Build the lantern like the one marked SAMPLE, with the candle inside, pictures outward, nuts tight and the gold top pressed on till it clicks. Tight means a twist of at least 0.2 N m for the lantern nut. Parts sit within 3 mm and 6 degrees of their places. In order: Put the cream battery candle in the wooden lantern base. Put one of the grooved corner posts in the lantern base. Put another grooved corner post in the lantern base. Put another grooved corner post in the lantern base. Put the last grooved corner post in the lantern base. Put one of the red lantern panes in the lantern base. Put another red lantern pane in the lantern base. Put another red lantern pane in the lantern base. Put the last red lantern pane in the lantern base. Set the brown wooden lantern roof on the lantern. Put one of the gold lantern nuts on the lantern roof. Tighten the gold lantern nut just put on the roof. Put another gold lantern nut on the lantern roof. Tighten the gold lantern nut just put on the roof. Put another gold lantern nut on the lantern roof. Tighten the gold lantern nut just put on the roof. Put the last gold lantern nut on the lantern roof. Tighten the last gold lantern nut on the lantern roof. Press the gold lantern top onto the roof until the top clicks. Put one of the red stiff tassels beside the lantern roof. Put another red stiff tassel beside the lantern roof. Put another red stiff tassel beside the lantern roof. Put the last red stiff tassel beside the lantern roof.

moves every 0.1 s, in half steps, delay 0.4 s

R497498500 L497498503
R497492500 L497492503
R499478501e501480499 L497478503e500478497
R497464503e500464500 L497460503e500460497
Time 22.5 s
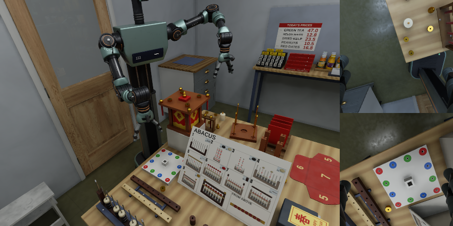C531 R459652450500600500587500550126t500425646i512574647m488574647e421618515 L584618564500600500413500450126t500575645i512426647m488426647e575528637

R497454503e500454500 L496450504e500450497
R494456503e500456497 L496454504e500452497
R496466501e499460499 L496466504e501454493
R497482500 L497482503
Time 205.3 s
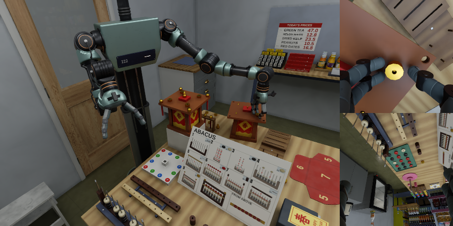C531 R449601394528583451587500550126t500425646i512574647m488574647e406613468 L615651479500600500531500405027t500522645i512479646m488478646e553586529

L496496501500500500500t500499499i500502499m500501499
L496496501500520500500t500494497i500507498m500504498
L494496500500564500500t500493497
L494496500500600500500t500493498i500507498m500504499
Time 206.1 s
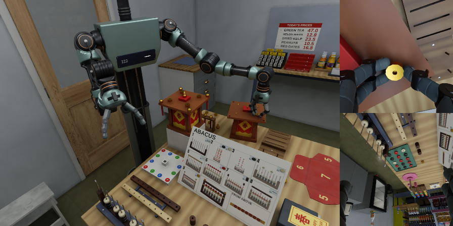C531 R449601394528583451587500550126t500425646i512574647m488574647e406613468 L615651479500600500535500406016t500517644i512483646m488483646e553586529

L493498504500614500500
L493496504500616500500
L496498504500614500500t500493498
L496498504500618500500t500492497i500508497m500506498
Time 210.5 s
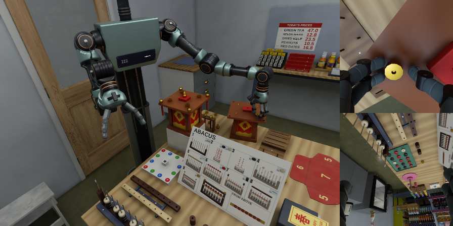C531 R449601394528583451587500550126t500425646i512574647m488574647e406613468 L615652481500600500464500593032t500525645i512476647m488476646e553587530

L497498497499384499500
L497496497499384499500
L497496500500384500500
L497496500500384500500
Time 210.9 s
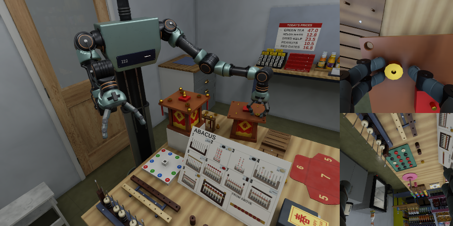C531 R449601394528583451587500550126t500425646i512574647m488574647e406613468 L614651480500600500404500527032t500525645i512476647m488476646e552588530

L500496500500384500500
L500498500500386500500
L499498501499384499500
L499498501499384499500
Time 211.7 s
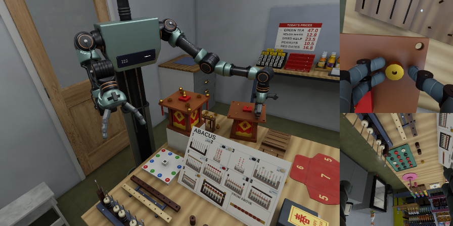C531 R449601394528583451587500550126t500425646i512574647m488574647e406613468 L615652479500600500471500404032t500525645i512476647m488476646e552587529

Lt500496499i500504499m500502500
Lt500481492i500516494m500515495
Lt500467482i500527488m500527488
L496496501500508500500t500465477i500529485m500529485
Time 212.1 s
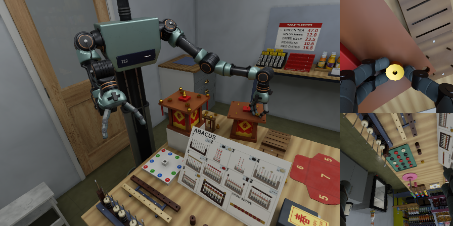C531 R449601394528583451587500550126t500425646i512574647m488574647e406613468 L616652480500600500556500417018t500518645i512483646m488483646e553586529

L494494500500544500500t500471483i500523489m500524489
L493494501500584500500t500475486i500520491m500521491
L493494501499604499500
L493494501499608499500
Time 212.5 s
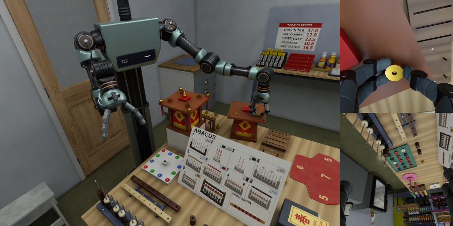C531 R449601394528583451587500550126t500425646i512574647m488574647e406613468 L616652480500600500560500420014t500515644i512485646m488484646e553586529

L492494503500612500500
L493494504500610500500
L493496504500610500500t500473485i500522490m500523490
L494496506500610500500
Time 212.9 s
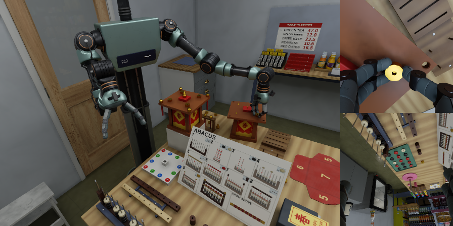C531 R450601394528583451587500550126t500425646i512574647m488574647e406613468 L616652479500600500515500401013t500515644i512486646m488484646e553586529

L494496506500610500500t500475486i500520491m500521490
L494498506500612500500t500473485i500522490m500523490
L496498507500612500500t500470482i500525488m500526488
L496498507500608500500i500524488
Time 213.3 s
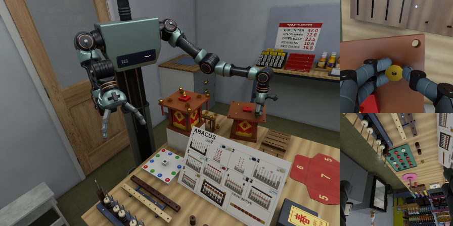C531 R449601394528583451587500550126t500425646i512574647m488574647e406613468 L615652479500600500440500420013t500515644i512486646m488484646e552587529

L497498506500596500500t500473485i500522490m500523489
L497500506500582500500t500470482i500525488m500526487
L497500506500574500500i500524488
L499498504500574500500t500473485i500522490m500523489
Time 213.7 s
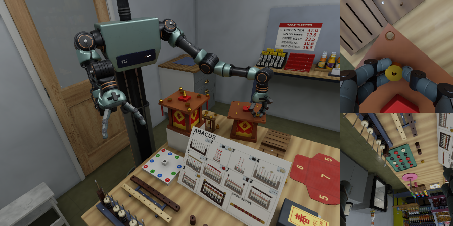C531 R449601394528583451587500550126t500425646i512574647m488574647e406613468 L614652480500600500401500487013t500515644i512486646m488485646e552588530

L500498506500572500500t500470482i500525488m500526487
L500498506500572500500t500467479i500527486m500529485
L499498504500574500500t500465477i500529485m500530484
L500498503501574501500
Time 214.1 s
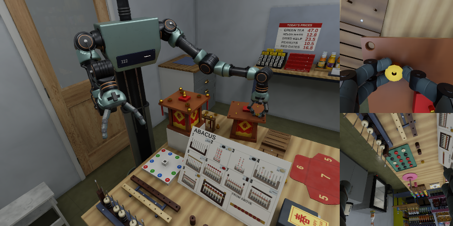C531 R449601394528583451587500550126t500425646i512574647m488574647e406613468 L614652480501600500412501548013t500515644i512486646m488485646e552588531

L500498503501574501500
L500498503500572500500t500469481i500526487m500527486
L500498503500574500500t500466477i500529485m500530484
L500498503500574500500
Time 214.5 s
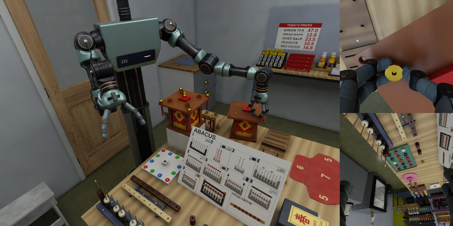C531 R449601394528583451587500550126t500425646i512574647m488574647e406613468 L615652480501600500448501586012t500514644i512486646m488485645e552588531

L500498503500574500500
L500498503500574500500t500466478
L500498500501572499500
L500498500501572499500
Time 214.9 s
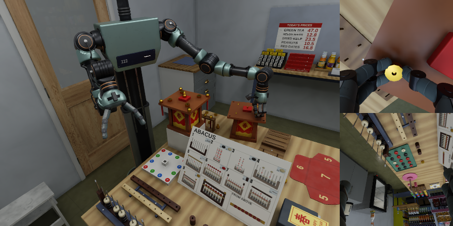C531 R449601394528582451587500550126t500425646i512574647m488574647e406613468 L615652481500600500499500600012t500514644i512486646m488485645e553587531

L500498500500574500500
L499498501500570500500
L499498501501554499500
L497498503500486500500
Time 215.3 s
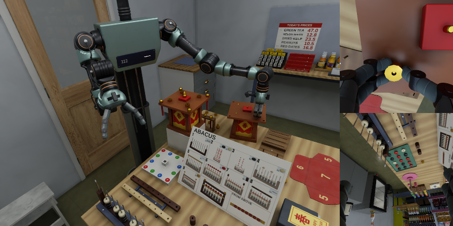C531 R449601394528583451587500550126t500425646i512574647m488574647e406613468 L615652481500600500549500587012t500514644i512486646m488485645e553587530

hold
hold
hold
hold
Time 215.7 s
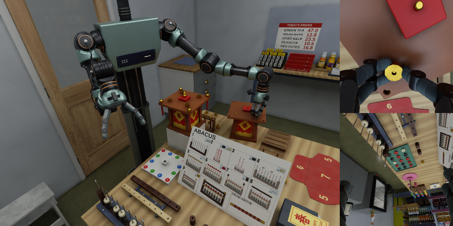C531 R449601394528583451587500550126t500425646i512574647m488574647e406613468 L616652480500600500583500555012t500514644i512485646m488485645e553586529

L499498501501524499500
L499498501501544499500
L497498503500542497500
L497500503500528497500
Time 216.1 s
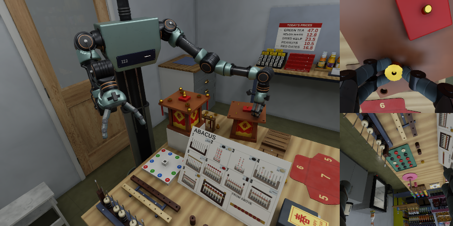C531 R449601394528583451587500550126t500425646i512574647m488574647e406613468 L616652480499600500574501567012t500514644i512485646m488485645e553586530

L497500503500522500500
L497496503500500500500i500532483m500528485
hold
hold
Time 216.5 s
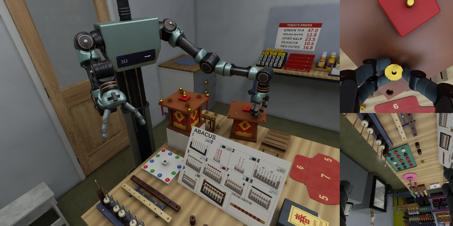C531 R449601394528583451587500550126t500425646i512574647m488574647e406613468 L616652480500600500588500548012t500514644i512484646m488486645e553586529

hold
hold
L496494504499492499500t500469481i500529485m500525486
L497494506499484499500t500485493i500514495m500512495
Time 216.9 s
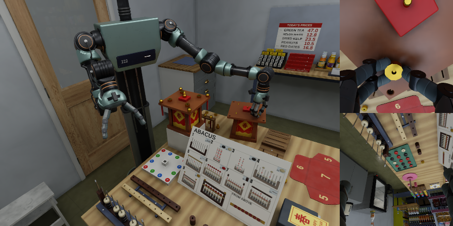C531 R449601394528583451587500550126t500425646i512574647m488574647e406613468 L616652480500600500588500547012t500514644i512484646m488486645e553586529

L497494506501488499500t500501500i500500501m500500501
Lt500502500i500498500m500499500
Lt500503500i500497500m500498500
Lt500503500i500497499m500497499
Lt500506501i500495500m500495500
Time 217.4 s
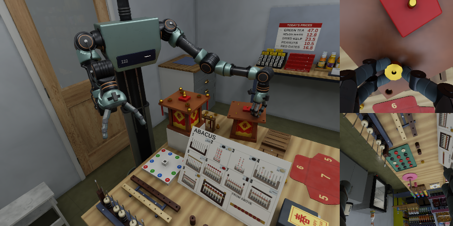C531 R449601394528583451587500550126t500425646i512574647m488574647e406613468 L616652480500600500585500553013t500515644i512484646m488485645e553587530

Li500495500m500494500
L496496501t500505501m500494500
L496488501t500504500i500497500m500496500
L494474500t500503500
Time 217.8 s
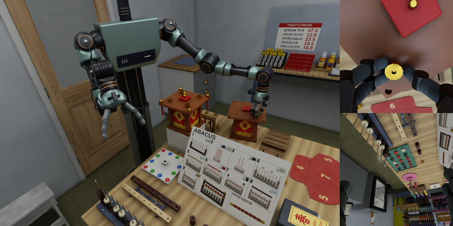C531 R449601394528583451587500550126t500425646i512574647m488574647e406613468 L616652481501600500585499553021t500519644i512480646m488481646e553587530

L486466508499504499500
L472466520499510499500
L453474535499518499500
L436480547497524497500
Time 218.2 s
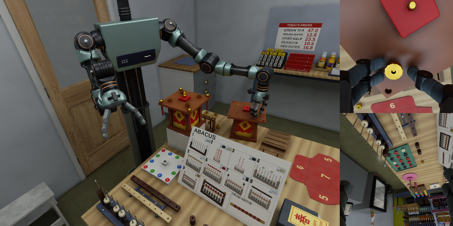C531 R449601394528583451587500550126t500425646i512574647m488574647e406613468 L616649481501600500585499553033t500525645i512475646m488475646e553587531

L424486556497530497500
L414492566496536499500
L404500579496542499500
L401508585497542500500
